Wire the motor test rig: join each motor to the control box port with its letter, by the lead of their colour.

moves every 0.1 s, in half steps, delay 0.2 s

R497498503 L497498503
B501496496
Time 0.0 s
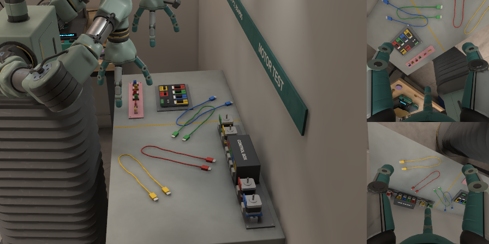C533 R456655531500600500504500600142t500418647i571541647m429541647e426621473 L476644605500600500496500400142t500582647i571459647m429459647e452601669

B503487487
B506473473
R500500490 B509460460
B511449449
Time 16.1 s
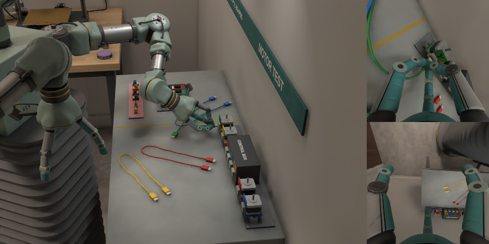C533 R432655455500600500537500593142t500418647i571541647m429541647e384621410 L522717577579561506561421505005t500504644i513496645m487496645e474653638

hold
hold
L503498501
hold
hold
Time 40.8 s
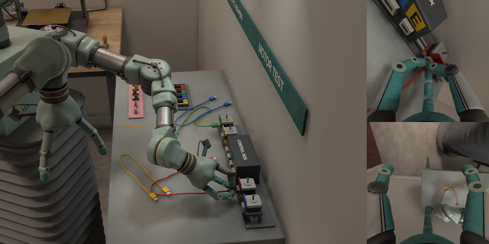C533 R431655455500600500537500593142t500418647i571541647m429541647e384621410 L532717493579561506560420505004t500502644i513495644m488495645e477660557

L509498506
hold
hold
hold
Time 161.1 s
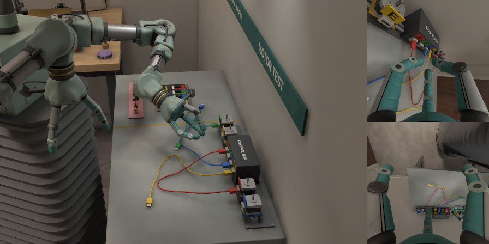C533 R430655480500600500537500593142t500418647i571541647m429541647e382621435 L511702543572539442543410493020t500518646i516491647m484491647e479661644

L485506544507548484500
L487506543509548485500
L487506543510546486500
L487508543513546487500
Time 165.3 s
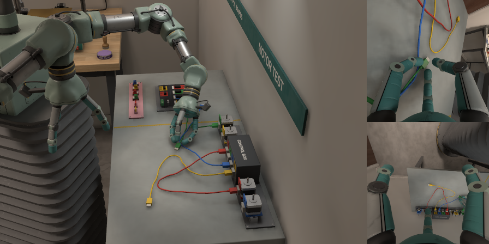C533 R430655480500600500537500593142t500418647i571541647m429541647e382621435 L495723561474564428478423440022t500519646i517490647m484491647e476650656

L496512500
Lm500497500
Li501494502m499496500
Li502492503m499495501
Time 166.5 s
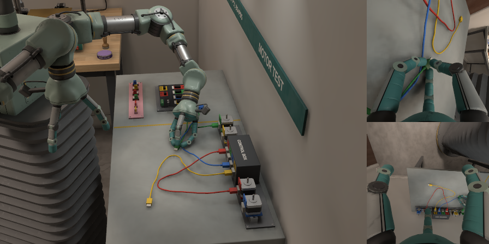C533 R430655480500600500537500593142t500418647i571541647m429541647e382621435 L495725561475564427479423440013t500513646i514497645m485495646e476652655

Lt500495500
Lt500495500
Lt500498498i499496501m502498500
Lt500495496i494499499m507501498
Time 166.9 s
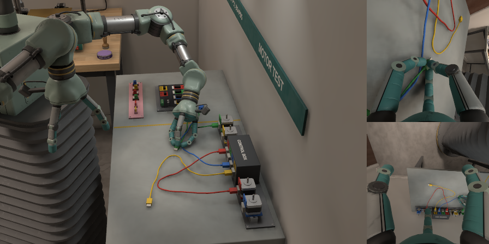C533 R430655480500600500537500593142t500418647i571541647m429541647e382621435 L495725560475564427479423440009t500507647i515496644m485495645e477652655

Lt500491495i490502497m511503496
Lm511503496
hold
hold
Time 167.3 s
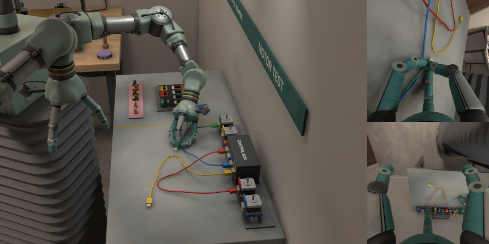C533 R430655480500600500537500593142t500418647i571541647m429541647e382621435 L495725560475564427479423440006t500504645i514497644m486495645e477652655

hold
L494492499t500492495i488502495m513504494e503488493
L493478497500496500500t500491495
L494462494497488502500m513505494
L496452493492478503500
L497450492488466503500
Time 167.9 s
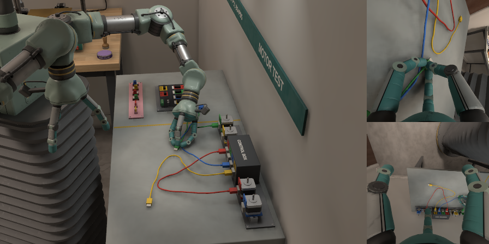C533 R430655480500600500537500593142t500418647i571541647m429541647e382621435 L494725560475564427479423440004t500502644i513496645m486494646e477651655

L497452488484460505500
L498458485483454506500
L500464481484452508500i489505494
L502470480485452510500
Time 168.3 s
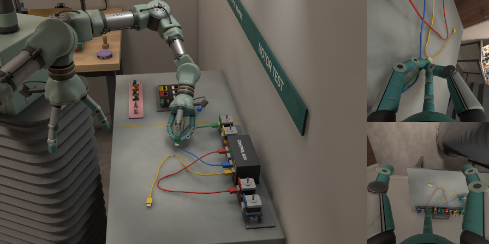C533 R430655480500600500537500593142t500418647i571541647m429541647e382621434 L494718559485559421489420442002t500499643i512495645m488497645e474648660

L502476477487452510500
L505480478487452510500
L506482475490450511500t500499499i492503496m508500496
L506484475490450511500t500504502i499499500m502497500
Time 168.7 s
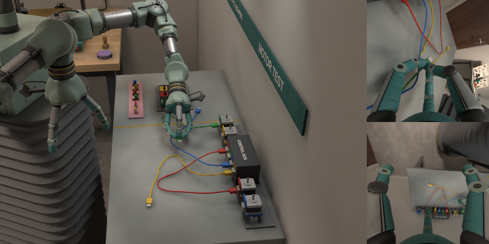C533 R430655480500600500537500593142t500418647i571541647m429541647e382621434 L495713555504552415508415448002t500499643i512495645m488497645e473646663

L506486475491450512500
L507488477493450511500
L509490476494450513500e521500454
L510492475496450512500t500503502i498500501m503499501
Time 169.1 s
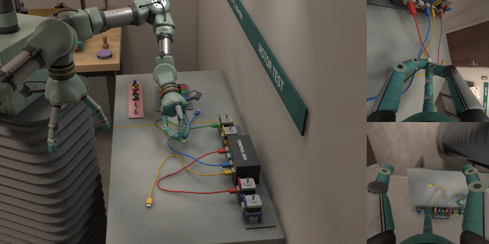C533 R430655480500600500537500593142t500418647i571541647m429541647e382621434 L497710551524548416527413458002t500500644i512495645m487496645e475643659

L510494475496450512500
L510496475498452513500i497500501m504500501
L512496474500452512500t500501501i496501500m505501500
L514496473502450511500t500501501i495502500m506502500
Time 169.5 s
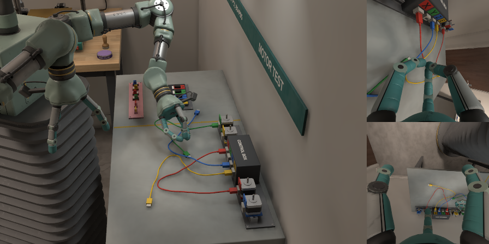C533 R430655480500600500537500593142t500418647i571541647m429541647e382621435 L499709548541548422541414469003t500502645i512494646m488495646e478643651

L514498473504452510500i495502500m506502499
L509498480503466508500i494502500m507503499
Li495502499m505502498
L502496499501492502500t500496498i493503496m508504496
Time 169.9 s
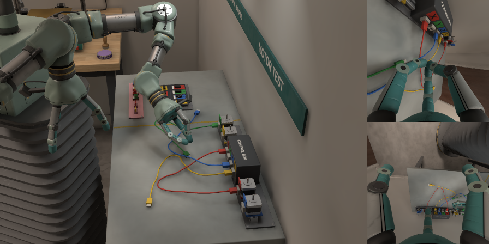C533 R430655480500600500537500593142t500418647i571541647m429541647e382621435 L502709543558552438555418483001t500504647i510495648m490496648e482644639

hold
Lm508503496
hold
hold
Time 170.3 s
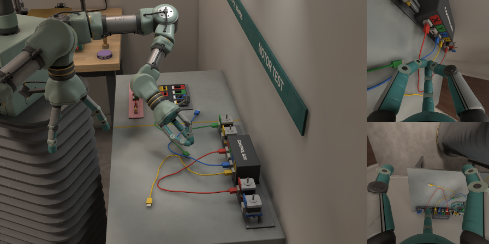C533 R430655480500600500537500593142t500418647i571541647m429541647e382621435 L503709542562554443558419487000t500505647i508496648m491496648e483644635

Lt500497498m507503496 B502495502
B505486507
B509474514
B514462520
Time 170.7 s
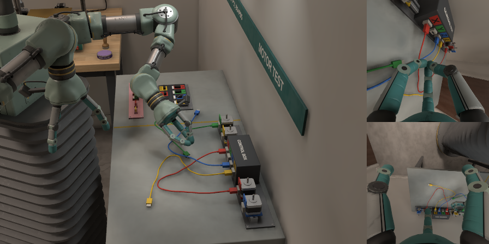C533 R430655480500600500536500593142t500418647i571541647m429541647e383621434 L503709542563554443558419488000t500504646i508496647m492496648e483644634

Lm507502496 B518451525
Li495502497 B521443529
Lt500498498 B523439532
Lm506502497 B525436533
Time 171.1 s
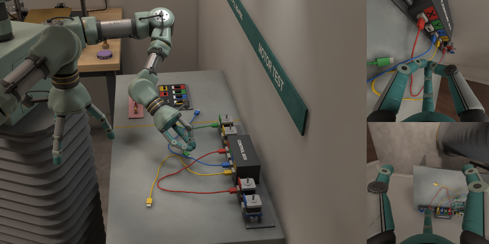C533 R435655466500600500531500595142t500418647i571541647m429541647e389621420 L505709533566554447559419491000t500504646i508496647m492496648e479644625

B525436533
B523439532
B521444530
Lt500498499 B518451526
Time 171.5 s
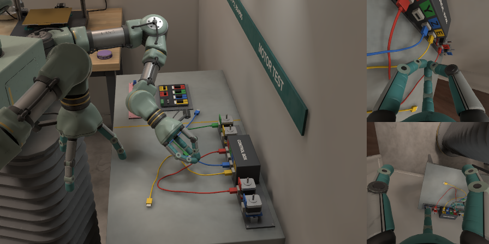C533 R445655445500600500522500598142t500418647i571541647m429541647e403621396 L508709518570554454559420496000t500505646i508496647m492496647e474644609

Li495501498 B515460521
B511471515
Lm505501497 B506483509
hold
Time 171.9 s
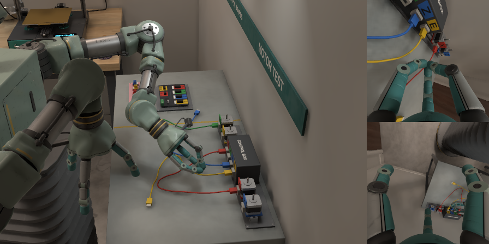C533 R453656430500600501515499599142t500418647i571541647m429541647e416621378 L511709507574554459559419500000t500505646i508495647m492496647e470644596

hold
Lt500499499
hold
Li496501498
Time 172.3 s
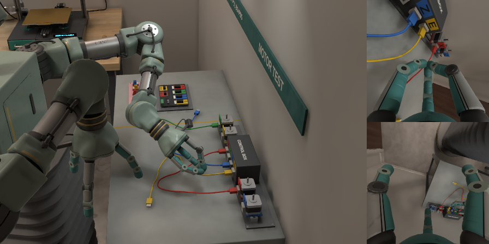C533 R454655430500600500514500599142t500418647i571541647m429541647e419621375 L511709507574554459559419501000t500505645i508495647m492495647e470644593

hold
Lm505501498
hold
hold
